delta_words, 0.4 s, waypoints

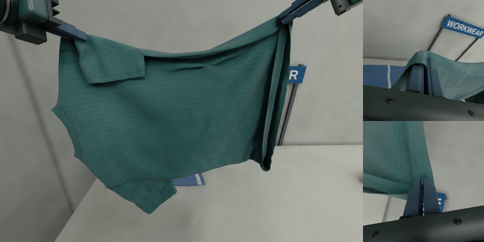R 252 -89 444, -58 50 64, -40 -86 31, 4. L -246 -46 428, 38 26 89, 92 -19 -33, 3. Base. Head 0 22. Camera 1466, 0 38 93, 100 0 0

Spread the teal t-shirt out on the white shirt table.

R right 4 down 6 near 6 ccw 14 close 1 L left 2 down 3 near 7 open 3
